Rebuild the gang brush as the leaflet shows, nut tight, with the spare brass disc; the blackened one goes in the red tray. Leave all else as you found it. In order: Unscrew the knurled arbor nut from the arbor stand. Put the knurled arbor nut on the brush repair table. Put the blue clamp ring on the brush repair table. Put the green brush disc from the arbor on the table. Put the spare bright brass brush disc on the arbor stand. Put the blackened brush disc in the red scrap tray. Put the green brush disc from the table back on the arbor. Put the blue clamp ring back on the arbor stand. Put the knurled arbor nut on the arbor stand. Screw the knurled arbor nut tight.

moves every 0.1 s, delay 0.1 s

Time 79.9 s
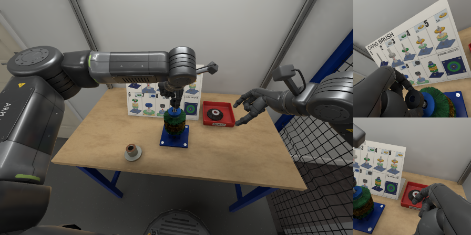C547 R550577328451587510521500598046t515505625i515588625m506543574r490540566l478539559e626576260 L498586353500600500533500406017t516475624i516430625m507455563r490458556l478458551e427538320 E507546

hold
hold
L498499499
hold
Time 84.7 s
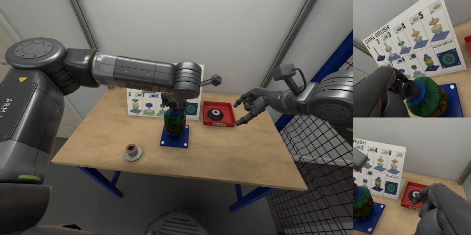C547 R550577328451587510521500598046t515505625i515588625m506543574r490540566l478539559e625576261 L502592346500600499534500406051t515496625i512402623m506457574r490460566l478460559e432533320 E507546

L512498485i503507502
L502499481i502510502
L493499481i500513502
L483499484i498513502
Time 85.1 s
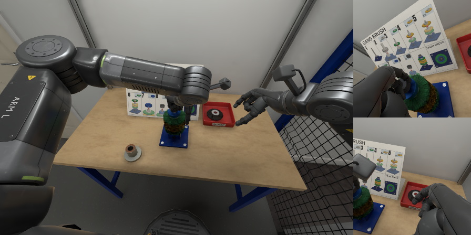C547 R550577327451587510521500598046t515505625i515588625m506543574r490540566l478539559e624576260 L505592341500600500532500405051t515496625i519403625m506457574r490460566l478460559e434533320 E507546

L476500489i496511501
L474500498
L477500507i496497499
L486501515i496493499
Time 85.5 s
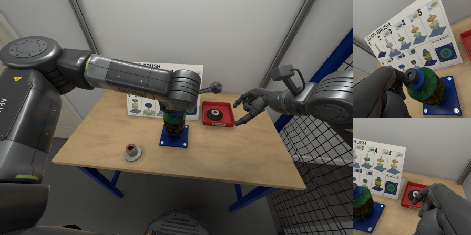C547 R550577328451587510521500598046t515505625i515588625m506543574r490540566l478539559e625576262 L498592339500600500532500405042t515496625i516421626m506457574r490460566l478460559e428533320 E507546

L496501518i497491499
L506500518i499490499
L513499515i501491500
L519499509i502494500e518498503
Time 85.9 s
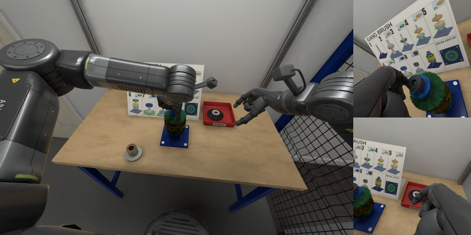C547 R550577328451587510521500598046t515505625i515588625m506543574r490540566l478539559e625576261 L497592345500600500534500406047t515496625i512410625m506457574r490460566l478460559e427534319 E507546

L521499501
L518499492i503504501
L512499485i503507501
L502499481i502510501
